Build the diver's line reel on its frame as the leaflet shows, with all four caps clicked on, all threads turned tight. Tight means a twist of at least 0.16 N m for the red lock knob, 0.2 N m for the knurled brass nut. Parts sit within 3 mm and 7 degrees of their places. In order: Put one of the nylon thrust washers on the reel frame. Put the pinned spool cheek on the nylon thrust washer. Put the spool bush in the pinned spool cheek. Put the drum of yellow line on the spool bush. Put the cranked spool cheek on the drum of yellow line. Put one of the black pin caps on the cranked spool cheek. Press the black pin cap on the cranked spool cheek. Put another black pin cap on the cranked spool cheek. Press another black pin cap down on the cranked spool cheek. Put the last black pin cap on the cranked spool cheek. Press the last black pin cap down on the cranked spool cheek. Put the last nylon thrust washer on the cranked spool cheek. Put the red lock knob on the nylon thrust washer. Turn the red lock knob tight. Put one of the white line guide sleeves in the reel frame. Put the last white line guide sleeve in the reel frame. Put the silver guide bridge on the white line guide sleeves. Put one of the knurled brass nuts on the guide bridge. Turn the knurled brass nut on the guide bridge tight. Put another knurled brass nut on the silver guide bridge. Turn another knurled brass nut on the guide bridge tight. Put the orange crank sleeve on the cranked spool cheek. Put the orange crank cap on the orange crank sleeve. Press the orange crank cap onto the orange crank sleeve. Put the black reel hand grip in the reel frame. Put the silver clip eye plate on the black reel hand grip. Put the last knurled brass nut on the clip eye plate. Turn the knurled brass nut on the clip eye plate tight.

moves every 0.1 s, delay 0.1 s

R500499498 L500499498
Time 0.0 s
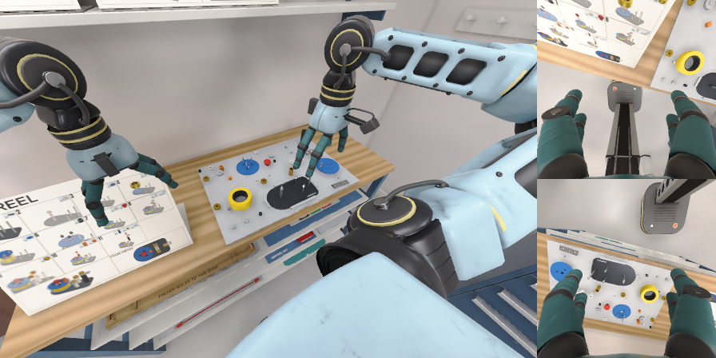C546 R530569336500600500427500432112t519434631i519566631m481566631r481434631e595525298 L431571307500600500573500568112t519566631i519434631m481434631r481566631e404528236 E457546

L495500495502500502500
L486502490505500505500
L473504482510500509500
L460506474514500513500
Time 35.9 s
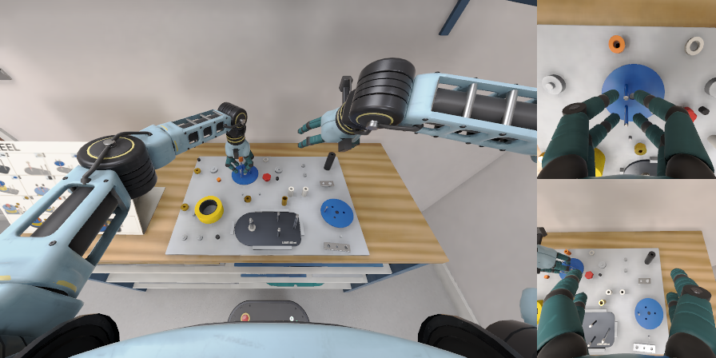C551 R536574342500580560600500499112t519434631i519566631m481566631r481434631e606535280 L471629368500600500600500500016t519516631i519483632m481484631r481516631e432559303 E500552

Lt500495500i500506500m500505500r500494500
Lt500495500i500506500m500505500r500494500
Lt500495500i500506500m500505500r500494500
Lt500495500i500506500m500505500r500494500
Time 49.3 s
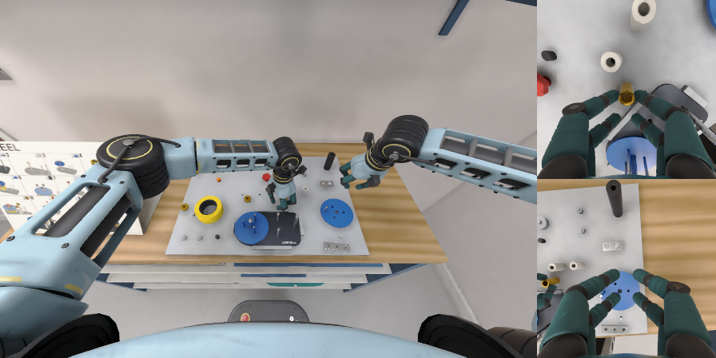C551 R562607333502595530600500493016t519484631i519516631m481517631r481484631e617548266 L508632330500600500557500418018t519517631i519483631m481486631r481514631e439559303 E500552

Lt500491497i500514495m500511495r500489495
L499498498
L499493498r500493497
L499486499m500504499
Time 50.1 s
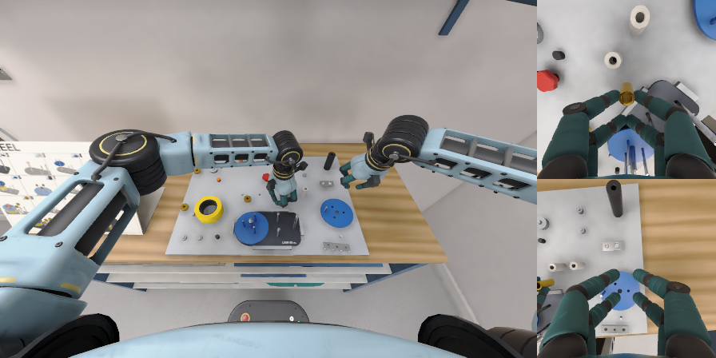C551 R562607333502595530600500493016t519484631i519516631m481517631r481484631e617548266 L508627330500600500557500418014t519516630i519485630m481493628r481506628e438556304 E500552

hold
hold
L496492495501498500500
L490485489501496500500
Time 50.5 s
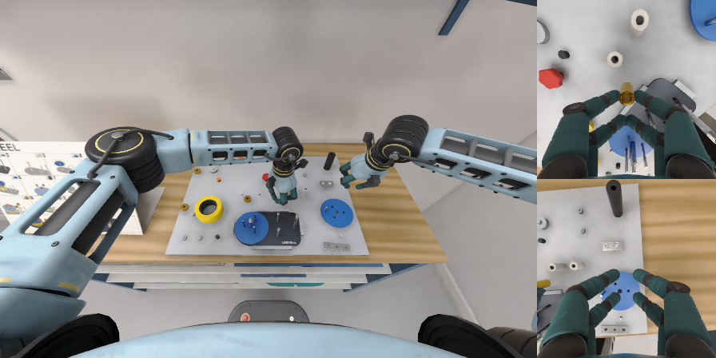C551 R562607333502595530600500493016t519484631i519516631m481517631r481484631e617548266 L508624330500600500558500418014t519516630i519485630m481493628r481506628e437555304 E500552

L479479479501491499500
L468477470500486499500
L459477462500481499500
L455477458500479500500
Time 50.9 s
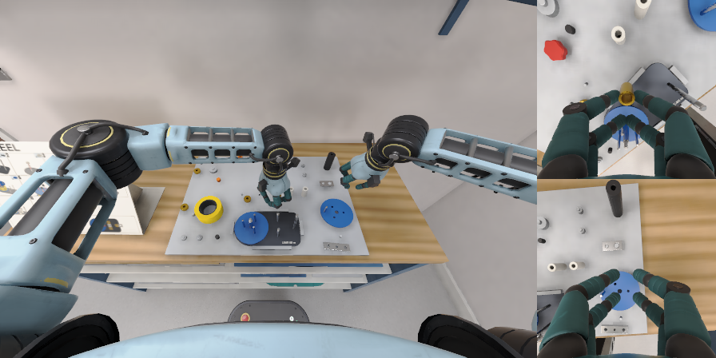C551 R562607333502595530600500493016t519484631i519516631m481517631r481484631e617548266 L500618323501600502567500426014t519516630i519485630m481493628r481506628e428552303 E500552

L455481458500479500500e454485485
L460486462500481501500
L470495471500486501500
L480502480499490501500
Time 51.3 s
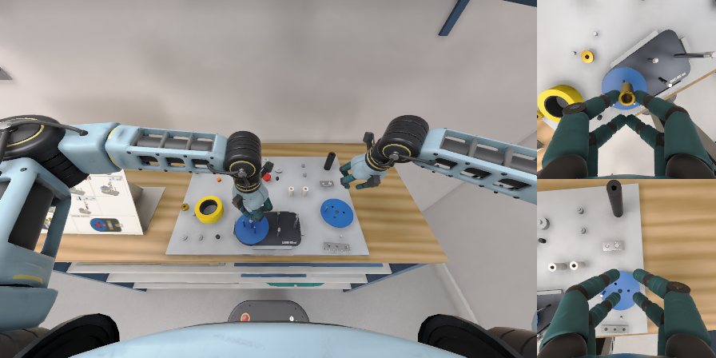C551 R562607333502595530600500493016t519484631i519516631m481517631r481484631e618548266 L486612309501600503583501444014t519516630i519485630m481493628r481506628e411547298 E500552

L489504489
hold
hold
hold
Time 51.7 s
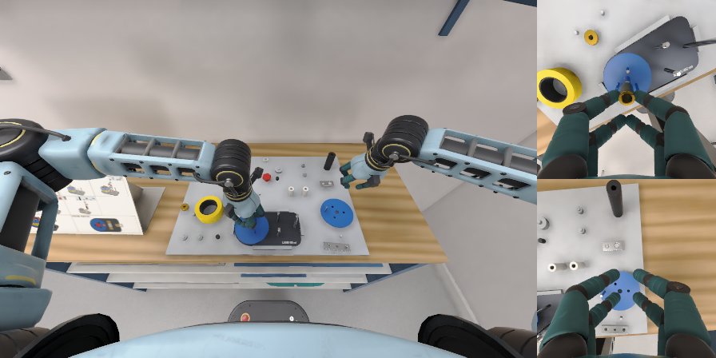C551 R562607333502595530600500493016t519484631i519516631m481517631r481484631e618548266 L482613306500600502586501449014t519516630i519485630m481493628r481506628e406547296 E500552

hold
L499501499
L499502499
L499504499
L499505499
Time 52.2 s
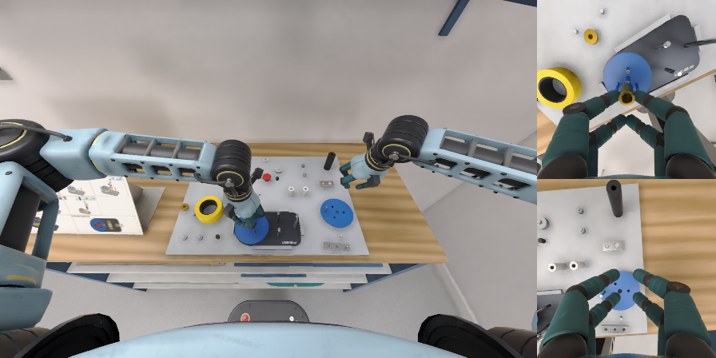C551 R562607333502595530600500493016t519484631i519516631m481517631r481484631e618548266 L482613306500600502586501449014t519516630i519485630m481493628r481506628e406547296 E500552

L499506499
L499506498
L499506498
L499506498
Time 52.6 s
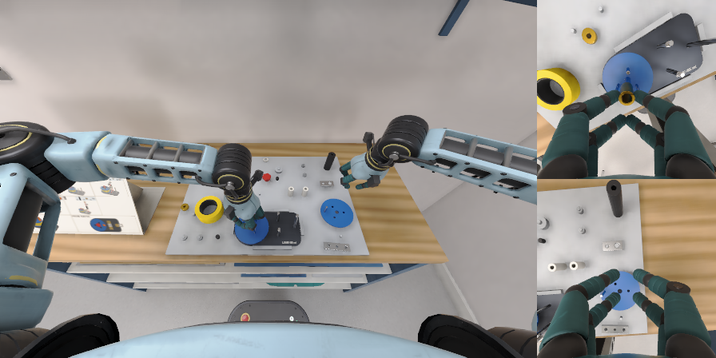C551 R562607333502595530600500493016t519484631i519516631m481517631r481484631e618548266 L482616305500600502586501449014t519516630i519485630m481493628r481506628e406548296 E500552

L499506499
L499506499
L499506499
L499506499
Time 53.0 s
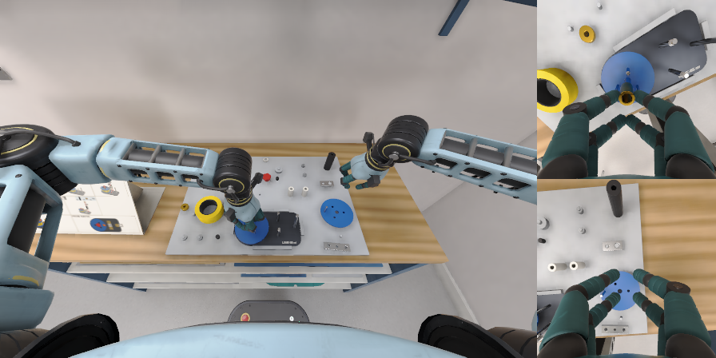C551 R562607333502595530600500493016t519484631i519516631m481517631r481484631e618548266 L482618305500600502586501449014t519516630i519485630m481493628r481506628e407549296 E500552

L499506499
L499507499
L499507499
L499506499
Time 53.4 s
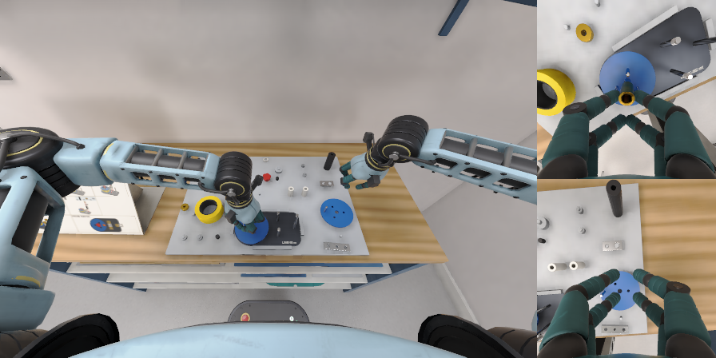C551 R562607333502595530600500493016t519484631i519516631m481517631r481484631e618548266 L482620305500600502586501449014t519516630i519485630m481493628r481506628e407550296 E500552

L499506499
L499506499
L499506499
L499506500
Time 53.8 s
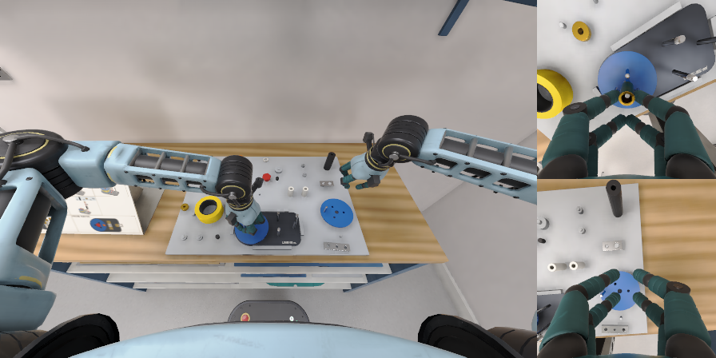C551 R562607333502595530600500493016t519484631i519516631m481517631r481484631e617548266 L482623305500600502586501449014t519516630i519485630m481493628r481506628e407551297 E500552

L498507499
L498507499
L498506499
L499506499
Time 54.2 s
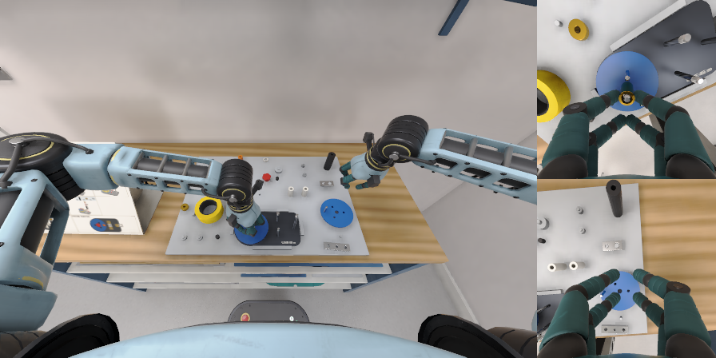C551 R562607333502595530600500493016t519484631i519516631m481517631r481484631e617548266 L482625305500600502586501449014t519516630i519485630m481493628r481506628e407553297 E500552

L499506499
L499506499
L499506499
L499506499
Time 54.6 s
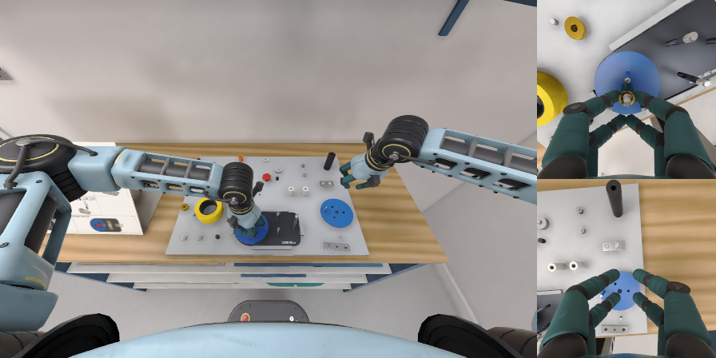C551 R562607333502595530600500493016t519484631i519516631m481517631r481484631e618548266 L482628306500600502586501449014t519516630i519485630m481493628r481506628e408554297 E500552

hold
hold
L499500499
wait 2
Lt500496499i500506498m500502499r500498499
Lt500501500i500501500m500500499r500499500
Lt500502500i500498500m500498500r500502500
Lt500504500i500496500m500496500r500504500
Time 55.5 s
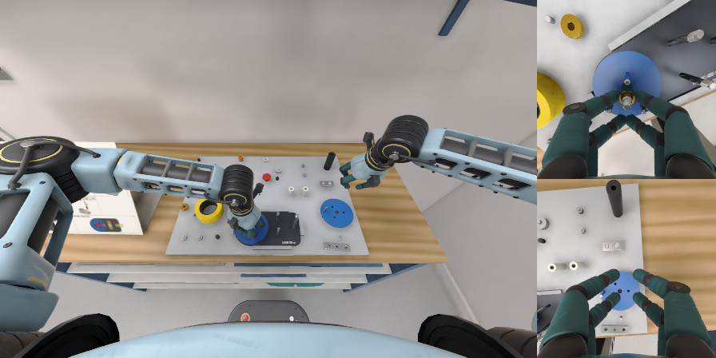C551 R562607333502595530600500493016t519484631i519516631m481517631r481484631e618548266 L482629305500600502586501449016t519516631i519485631m481493628r481506628e408555297 E500552

L499500499i500496500r500504500
Lm500495501r500505501
Lm500492502r500508502
Li500499500m500492502r500509502
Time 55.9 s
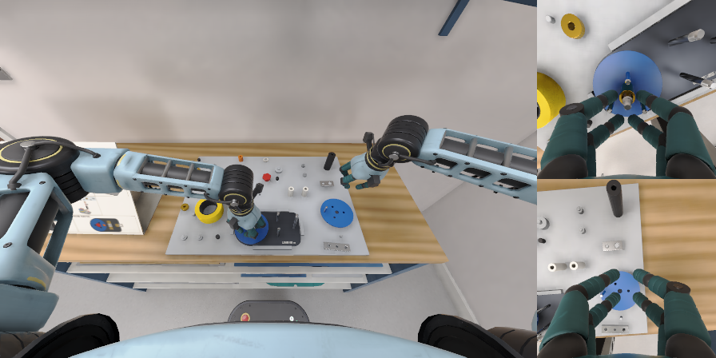C551 R562607333502595530600500493016t519484631i519516631m481517631r481484631e618548266 L482629306500600502586501449023t519520631i519480631m481488628r481511628e408555297 E500552

L499496499i500499500m500493502r500508502
L499491499
L499486499t500501500m500497501r500503501
L500482499
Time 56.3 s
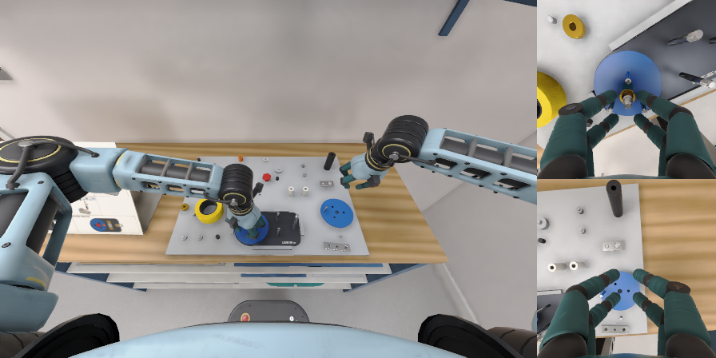C551 R562607333502595530600500493016t519484631i519516631m481517631r481484631e618548266 L481628306500600502586501449024t519520631i519480631m481481630r481519630e408554297 E500552

L499480499
L499478500r500501500
L495478501
L489481505
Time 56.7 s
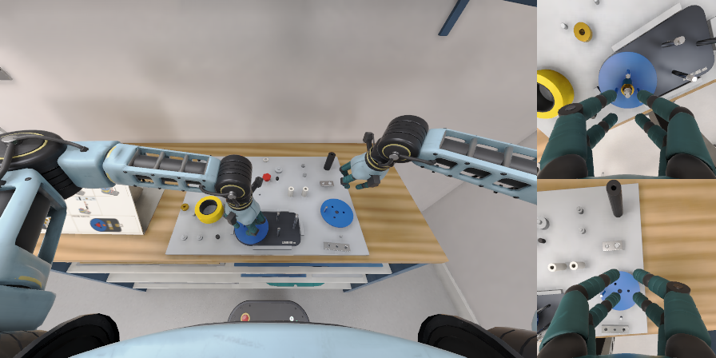C551 R562607333502595530600500493016t519484631i519516631m481517631r481484631e618548266 L481620306500600502586501449025t519521631i519479631m481480631r481520631e406550296 E500552

L483486508499501500500t500512500i500487500m500487500r500513500
L479491510t500524500i500475500m500475500r500525500
L477495511t500531500i500467500m500467500r500532500
L477497511500502500500t500523500i500475500r500525500
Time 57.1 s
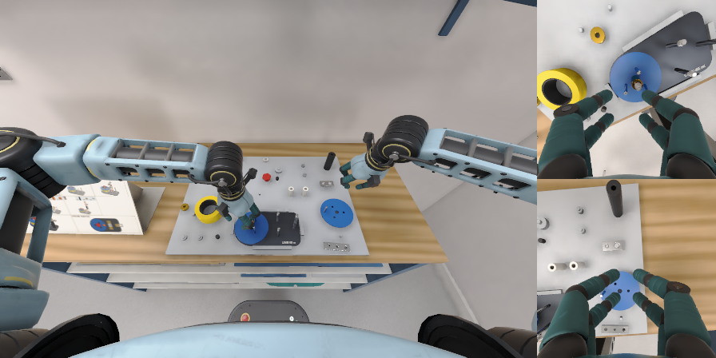C551 R562607333502595530600500493016t519484631i519516631m481517631r481484631e618548266 L477616308501600502586500449046t519532631i519470631m481470631r481530631e402549294 E500552

L477499511
L477500511499502501500
L477502511
L477502511500501501500
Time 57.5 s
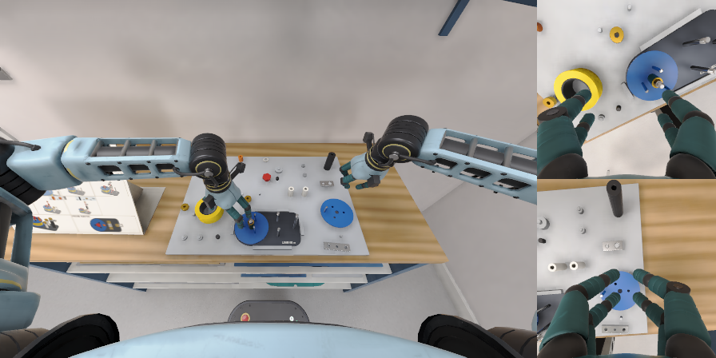C551 R562607333502595530600500493016t519484631i519516631m481517631r481484631e618548266 L469615313501600501585500447092t519555631i519446631m481446631r481554631e396549289 E500552

L477503512500502500500e487498489
Re499495501 L477503512
L477503511
L477504511500501501500
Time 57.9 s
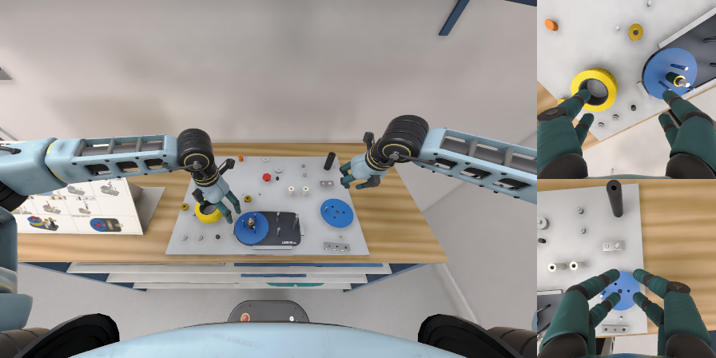C551 R562606333502595530600500493016t519484631i519516631m481517631r481484631e618547266 L460616318500600500583500445093t519555631i519445631m481445631r481555631e391548285 E500552

R500500498499500500500 L478505510500502501500
L480507510
L482508509500501500500
L484509508500501500500
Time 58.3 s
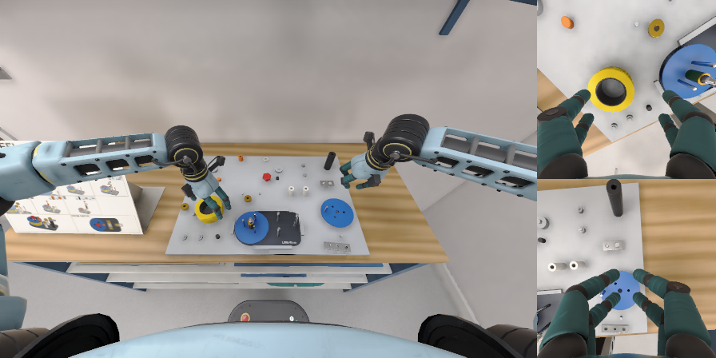C551 R562606333502596529600500493016t519484631i519516631m481517631r481484631e618547266 L453618321500600500583500444093t519555631i519445631m481445631r481555631e388549282 E500552

R499499499 L486510506
L489511504500501500500
L493511503
L496511501
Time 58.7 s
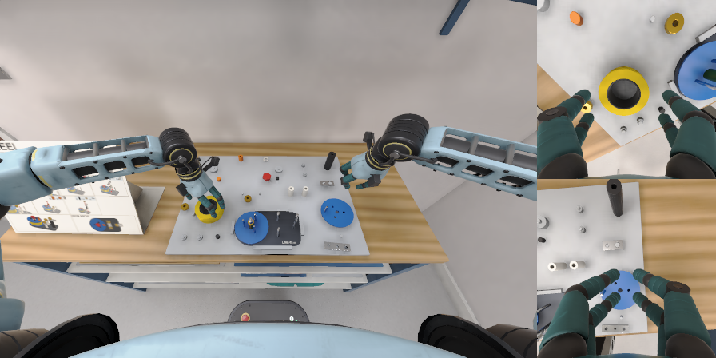C551 R562606333502596529600500493016t519484631i519516631m481517631r481484631e618546266 L447622324500600500582500443093t519555631i519445631m481445631r481555631e387551281 E500552

L499508500
hold
L500501499
hold
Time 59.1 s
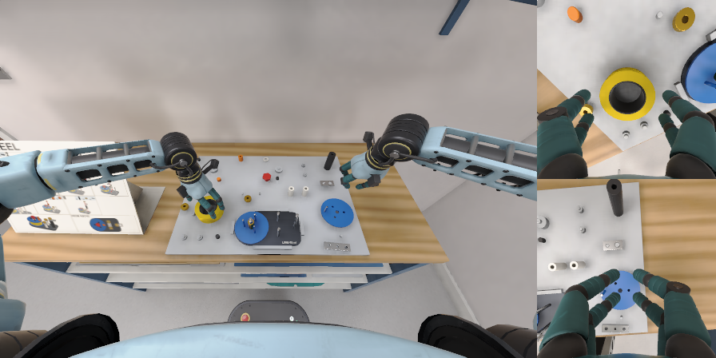C551 R562606333502596529600500493016t519484631i519516631m481517631r481484631e618546266 L447624325500600500582500442093t519555631i519445631m481445631r481555631e387552281 E500552

hold
Re499495502 L500507499e503498503
L501514499
L501518500
L501517500501501500500
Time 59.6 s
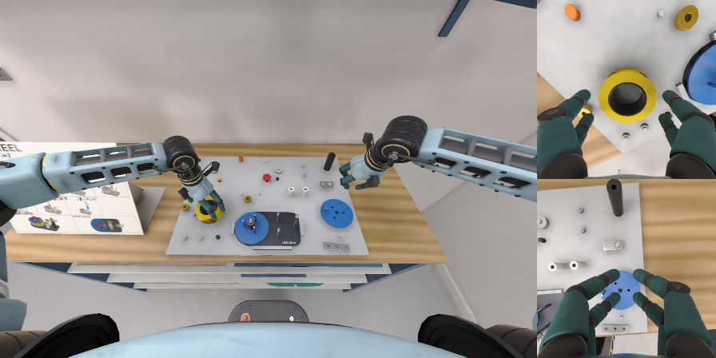C551 R562608333502596529600500493016t519484631i519516631m481517631r481484631e618547266 L447628325500600499582500443093t519555631i519445631m481445631r481555631e387553281 E500552

L501515499
L500512499
L500508499
L500503499
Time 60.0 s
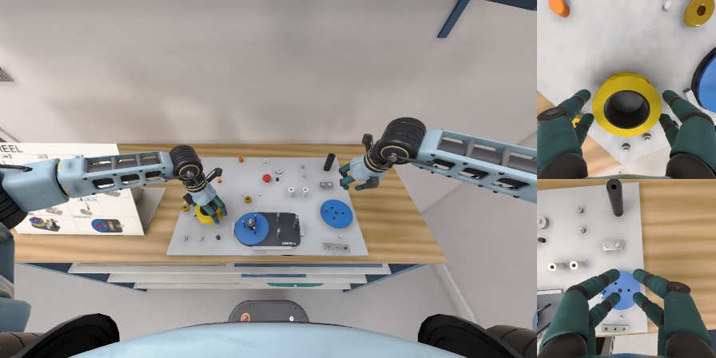C551 R562608333502596529600500493016t519484631i519516631m481517631r481484631e618547266 L447634325500600500581500442093t519555631i519445631m481445631r481555631e388555282 E500552

hold
Lt500494500i500505500m500506500r500495500
Lt500488500i500511500m500512500r500489500
Li500511500r500489500
